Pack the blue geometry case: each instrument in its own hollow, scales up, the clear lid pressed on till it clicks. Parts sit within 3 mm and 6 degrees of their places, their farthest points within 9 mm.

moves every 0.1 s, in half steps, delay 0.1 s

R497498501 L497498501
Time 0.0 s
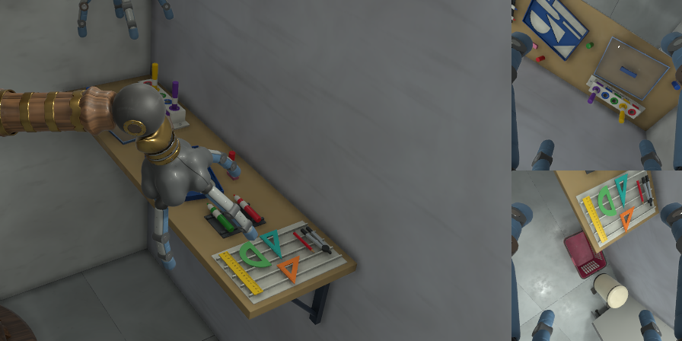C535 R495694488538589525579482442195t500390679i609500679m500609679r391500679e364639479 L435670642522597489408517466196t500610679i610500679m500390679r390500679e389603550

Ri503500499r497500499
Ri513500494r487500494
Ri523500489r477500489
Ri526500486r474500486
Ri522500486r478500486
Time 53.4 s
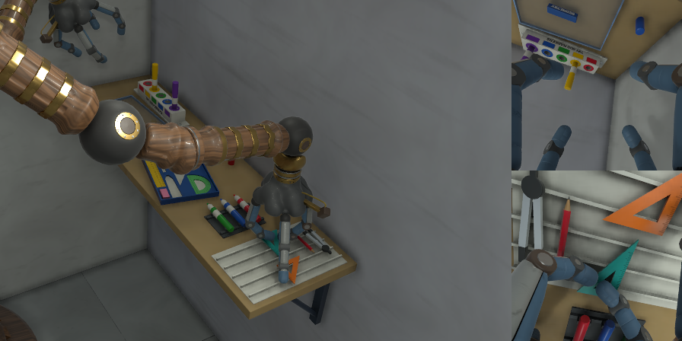C535 R537749539500600500400500491005t500488663i638500665m500512663r362500664e454650482 L411699673543581540415551487115t500567679i567500679m500433679r433500679e366672546

R482466517500502500500
R469458533500504500500e498500495
R449458552500506500500
R435464567497508501500
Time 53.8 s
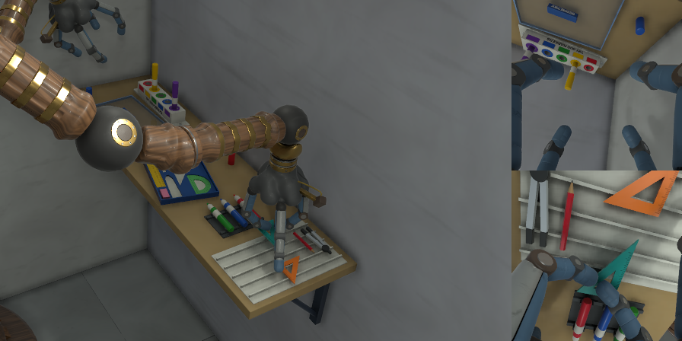C535 R533742545500600500400500493005t500488663i636500666m500512663r362500664e452653479 L411699673543581540415551487115t500567679i567500679m500433679r433500679e366672546

R424472578497508501500
R423478581497508501500
R423486581499508502500
R423490581499508502500
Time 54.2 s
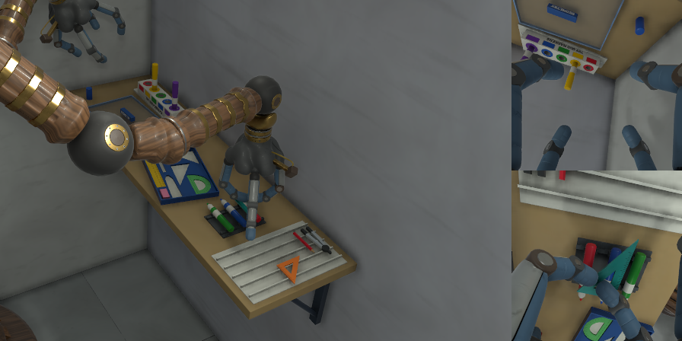C535 R516736562500600498400500500005t500488663i636500666m500512663r362500664e448657485 L411699673543581540415551487115t500567679i567500679m500433679r433500679e366672546

R423494581497508501500
R421498580497508501500
R421500580499508502500
R423504581499508502500
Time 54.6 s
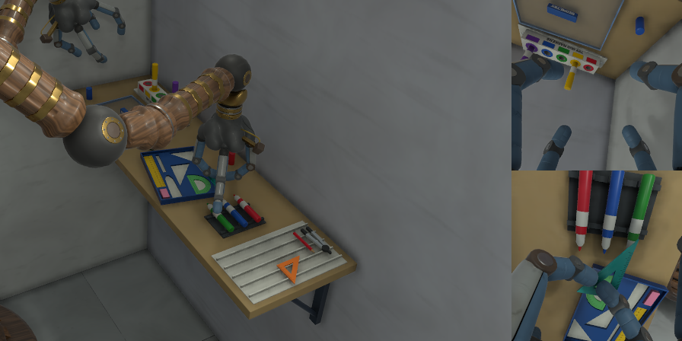C535 R500736580500600496400500506005t500488663i636500666m500512663r362500664e444659495 L411699673543581540415551487115t500567679i567500679m500433679r433500679e366672546

R424512578497508501500e489494560
R429518573498506499500e488492557
R443522560500506500500
R456524544500506500500
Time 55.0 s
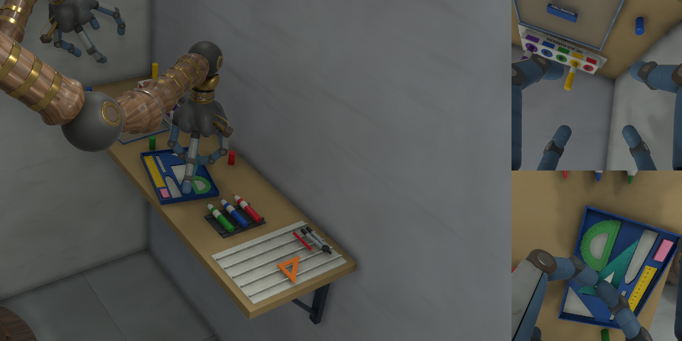C535 R484739597499600495401500512005t500488663i636500666m500512663r362500664e440658507 L411699673543581540415551487115t500567679i567500679m500433679r433500679e366672546

R472524526
R485518510
R495508502
R499502497
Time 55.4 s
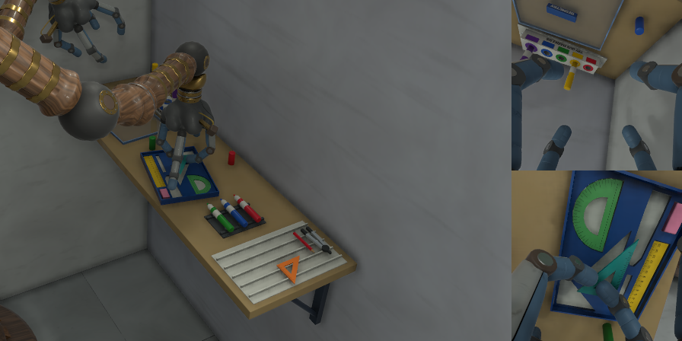C535 R479744602499600494401500514005t500488663i636500666m500512663r362500664e438658511 L411699673543581540415551487115t500567679i567500679m500433679r433500679e366672546

hold
hold
hold
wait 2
R499498497
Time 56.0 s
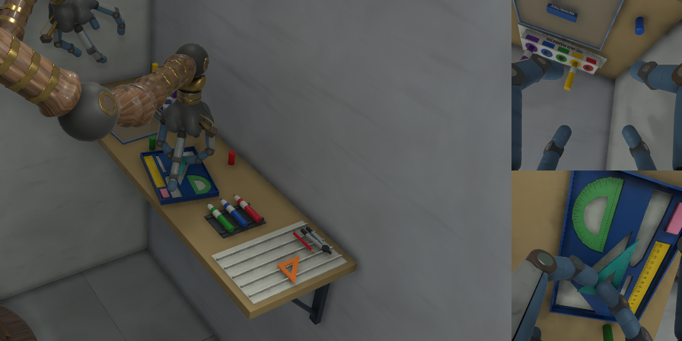C535 R479744602499600495401500514005t500488663i636500666m500512663r362500664e438658511 L411699673543581540415551487115t500567679i567500679m500433679r433500679e366672546

hold
hold
hold
R498502499
R498508499
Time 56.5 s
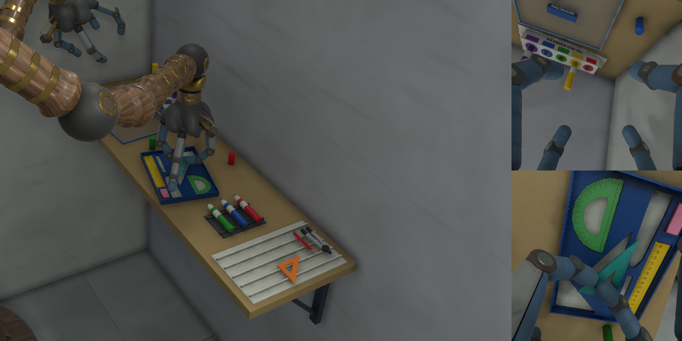C535 R479745601499600495401500514005t500488663i636500666m500512663r362500664e438658511 L411699673543581540415551487115t500567679i567500679m500433679r433500679e366672546

R499514497
R499516497
R498512499
R499508497
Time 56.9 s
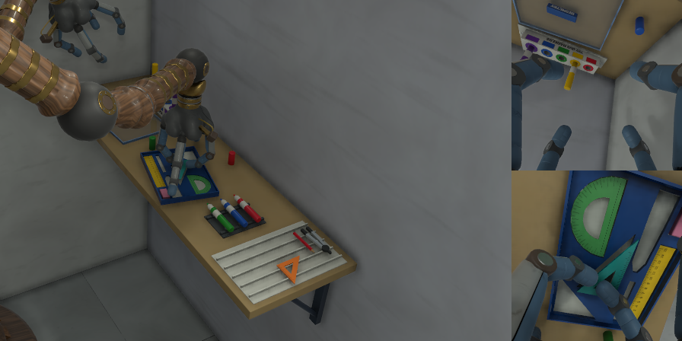C535 R479748601499600494401500514005t500488663i636500666m500512663r362500664e437658512 L411699673543581540415551487115t500567679i567500679m500433679r433500679e366672546

R501504498
Rt500501500i504500497r501500501
Rt500501500i501500499m500499500r501500500
Rt500499500i501500500m500501500r500500499
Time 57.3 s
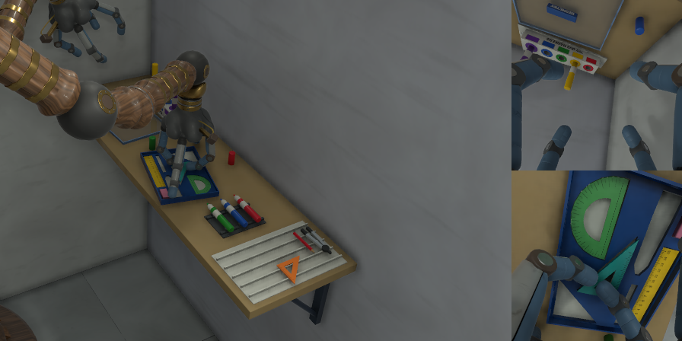C535 R479749601499600495401500514005t500488663i637500665m500512663r363500665e437658512 L411699673543581540415551487115t500567679i567500679m500433679r433500679e366672546

Rt500498500i499500501m500502500r499500499
Ri499500501
Rt500498500i503500497r496500498
Ri506500495r495500496
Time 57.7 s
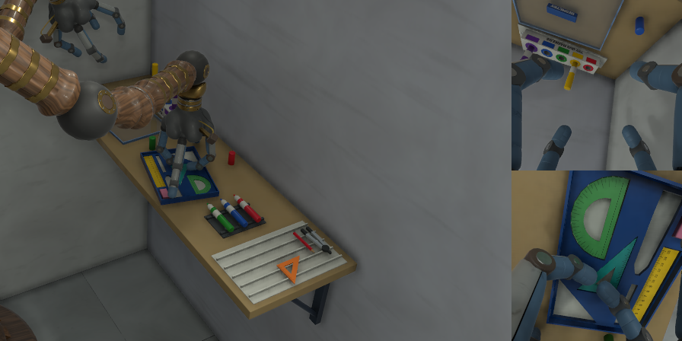C535 R479749601499600495401500514008t500486663i637500665m500514663r361500663e437658512 L411699673543581540415551487115t500567679i567500679m500433679r433500679e366672546

Rr495500496
Ri509500492r497500497
Ri505500496r497500497
Ri505500496
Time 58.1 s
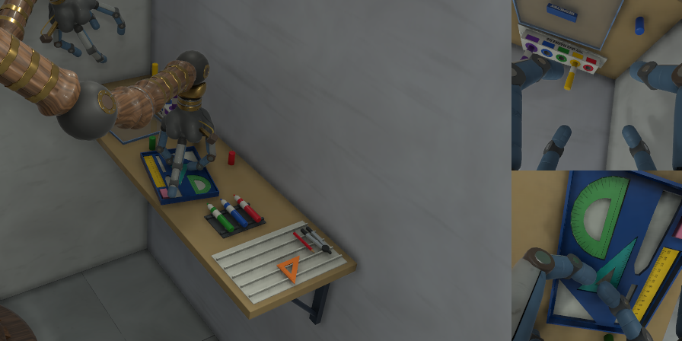C535 R479749601499600495401500514009t500485663i642500661m500514663r359500662e437658512 L411699673543581540415551487115t500567679i567500679m500433679r433500679e366672546

Ri505500496
R497488496500502500500r497500497
R500478491501506498500r497500497
R510468473501518498500i501500499r497500497
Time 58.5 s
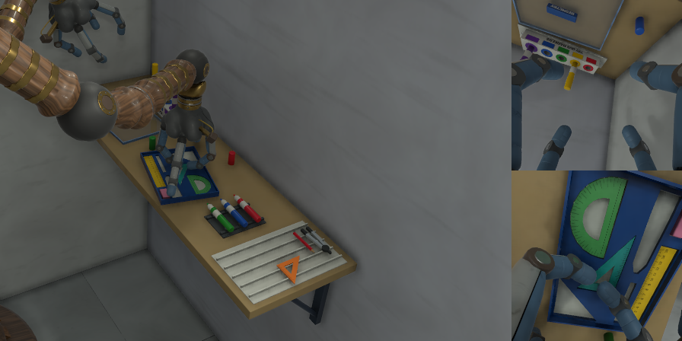C535 R480747601500600495401501516009t500485663i646500658m500514663r362500665e437659510 L411699673543581540415551487115t500567679i567500679m500433679r433500679e366672546

R516464457502532496500r495500496
R529466438505548496500
R538470425506560494500r495500496
R546476418506566494500r495500496
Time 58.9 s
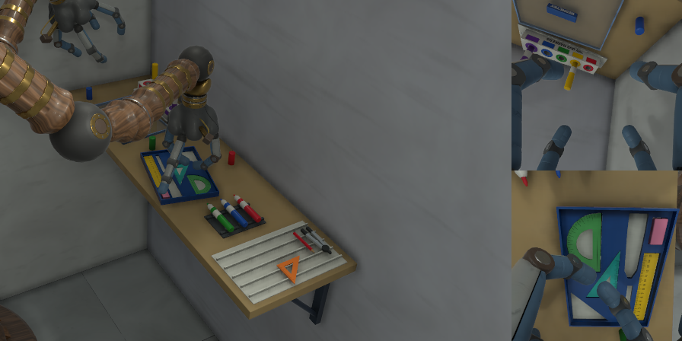C535 R486739588502600498413503549009t500485663i646500657m500514663r358500661e435665497 L411699673543581540415551487115t500567679i567500679m500433679r433500679e366672546

R551482418506568494500r496500496
R556486421506568497500
R560488426506570497500r496500496
R566492428507570495500r497500497
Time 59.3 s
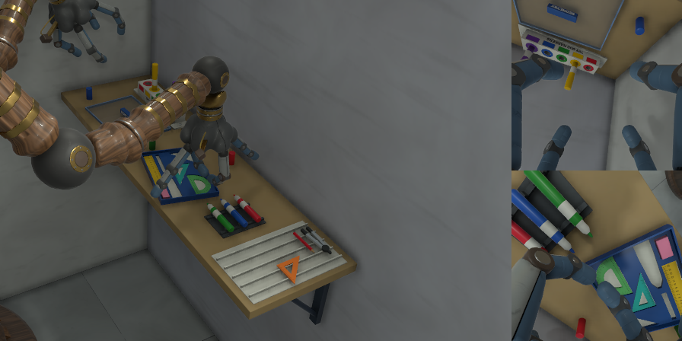C535 R499736571505600502450501587009t500485663i646500657m500514663r358500661e431671487 L411699673543581540415551487115t500567679i567500679m500433679r433500679e366672546

R568494432509568496500
R572494434509566496500
R574498438508566498500r497500497e515492485
R578500444510566498500e522486489
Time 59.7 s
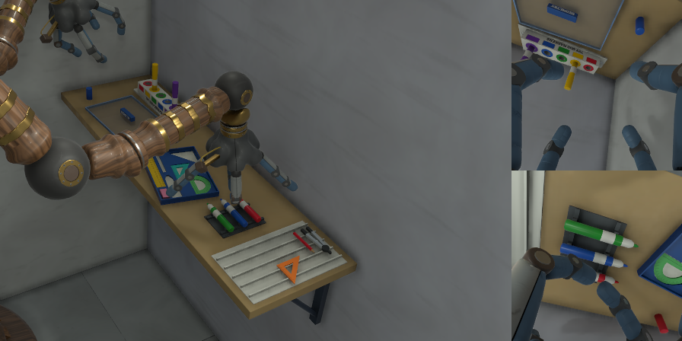C535 R515735557509599505501495600009t500485663i646500657m500514663r359500662e431671483 L411699673543581540415551487115t500567679i567500679m500433679r433500679e366672546

R582500444513566498500r497500497e525482495
R585502448513564498500r497500497
R585506452512564499500r497500497
R586510458512562499500r497500497
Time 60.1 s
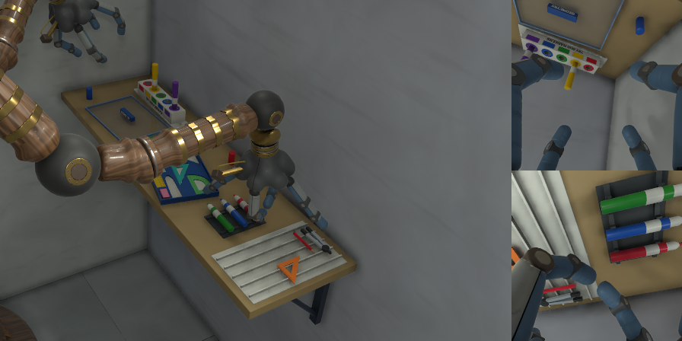C535 R535737545513599509549486586009t500485663i646500657m500514663r361500664e437667483 L411699673543581540415551487115t500567679i567500679m500433679r433500679e366672546

R584514461513558498500r497500497
R572516471510548498500r496500496
R555516477507536499500
R533516488505522498500r494500495
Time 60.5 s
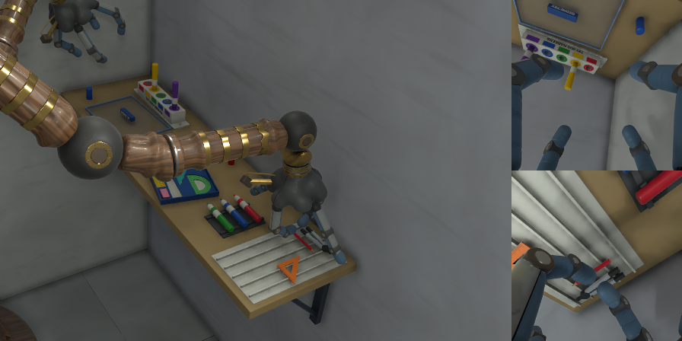C535 R552741538515598511578481560009t500485663i646500657m500514663r363500666e446658486 L411699673543581540415551487115t500567679i567500679m500433679r433500679e366672546

R514514494504510497500
R503506499
R497500501r495500496
R497498501r495500496
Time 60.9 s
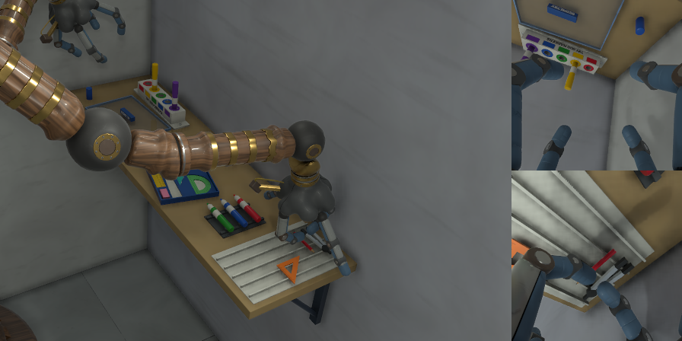C535 R554743537517598512580479556009t500485663i646500657m500514663r360500663e447657487 L411699673543581540415551487115t500567679i567500679m500433679r433500679e366672546

Rr495500496
R497498501r495500496
R497504501
R496510500
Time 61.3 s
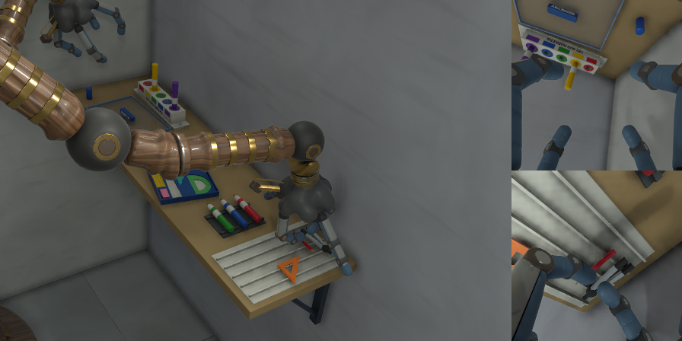C535 R554744537517598512580479556009t500485663i646500657m500514663r355500659e448657487 L411699673543581540415551487115t500567679i567500679m500433679r433500679e366672546

R496514500r498500498
R496518500
R497516501
R497510501
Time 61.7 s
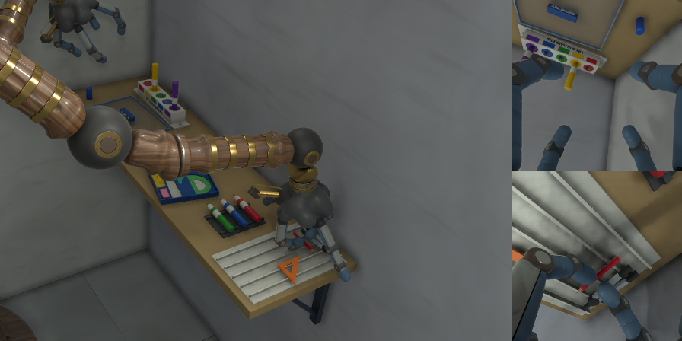C535 R554748537517598512580479556009t500485663i646500657m500514663r356500659e448656488 L411699673543581540415551487115t500567679i567500679m500433679r433500679e366672546

R497504501
R497500501
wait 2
Rt500505500m500495500r498500498
hold
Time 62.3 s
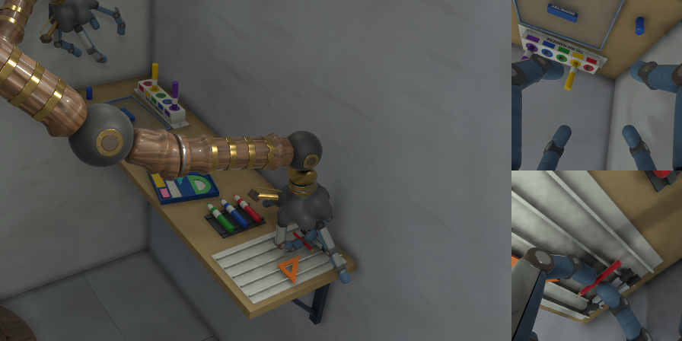C535 R554749537517598512580479556009t500486663i646500657m500514663r356500659e448656488 L411699673543581540415551487115t500567679i567500679m500433679r433500679e366672546

Rt500505500m500495500
Rt500505500m500495500
Rt500501499i498500502m500498498r499500499
Ri495500504r501500500
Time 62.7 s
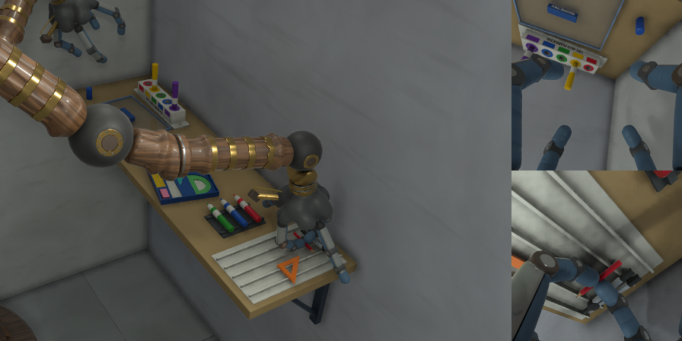C535 R554749537517598512580479556000t500491664i646500657m500510664r357500660e448656488 L411699673543581540415551487115t500567679i567500679m500433679r433500679e366672546

Rr501500501
Ri496500503
Ri496500503r499500499
hold
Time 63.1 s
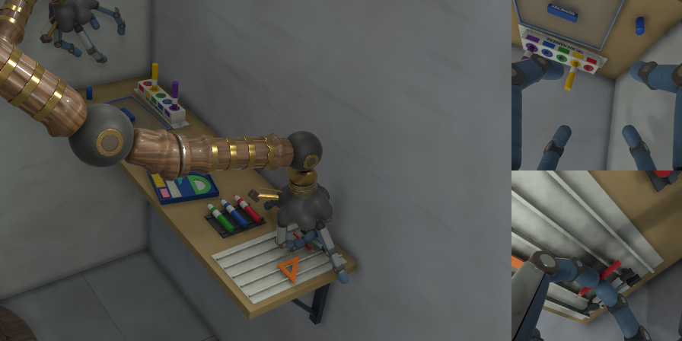C535 R554749537517598512580479556000t500490663i641500662m500510662r359500662e448656488 L411699673543581540415551487115t500567679i567500679m500433679r433500679e366672546

hold
R495496502i498500502r502500501
hold
Rr503500502
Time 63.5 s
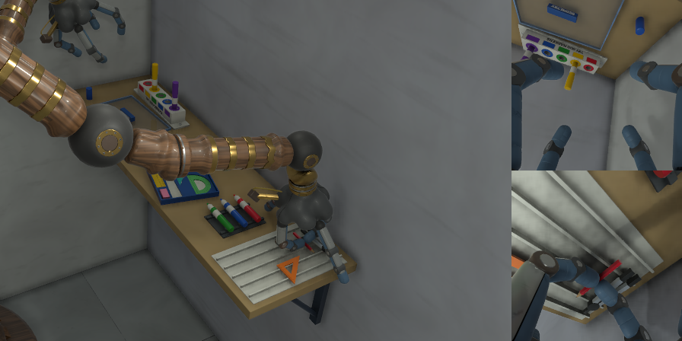C535 R554749537517598512580479556000t500490663i638500664m500510662r361500663e448656488 L411699673543581540415551487115t500567679i567500679m500433679r433500679e366672546

hold
hold
R495488502
R488478505500502500500
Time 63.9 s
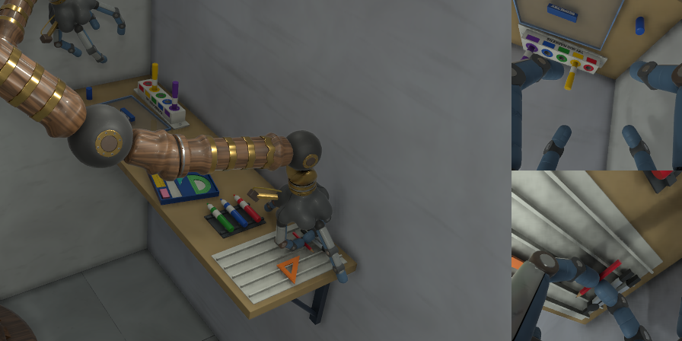C535 R554749537517598512580479556000t500490663i637500665m500510662r363500664e448656488 L411699673543581540415551487115t500567679i567500679m500433679r433500679e366672546

R475468516
R456462531499502502500
R437462546498504504500
R422468560497506505500
